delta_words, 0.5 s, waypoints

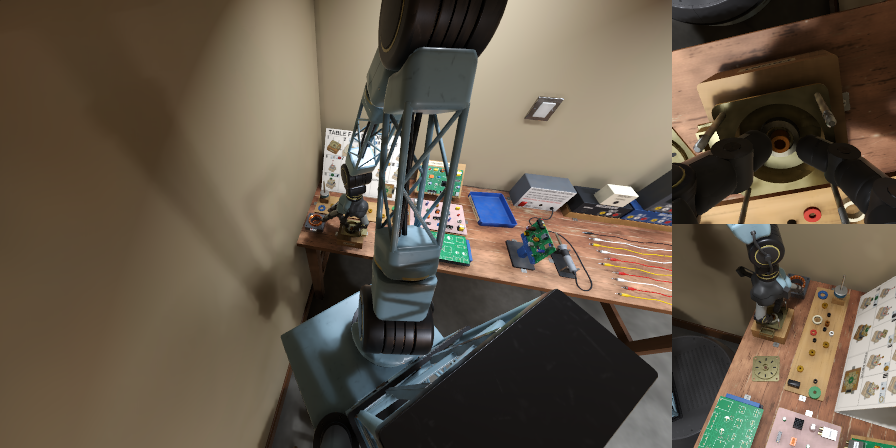R 65 755 565, 0 100 0, -89 0 45, 17, tips 0 -21 176, 30 118 163, 0 19 178, -30 118 163. Base. Camera 836, 0 80 60, 100 0 0

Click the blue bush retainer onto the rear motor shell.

R left 1 up 62 away 1 ccw 1 open 3t500498500i500508494m500501500r500508494 B500500500
